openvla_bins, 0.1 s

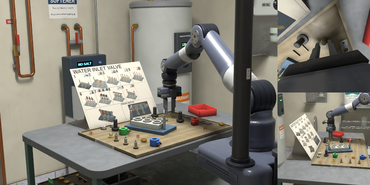R 151 91 1938, 2 98 19, 91 -10 40, 28. Base. Camera 501, -2 -98 -19

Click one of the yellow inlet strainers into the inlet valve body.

128 130 128 128 128 128 66 128 128 128
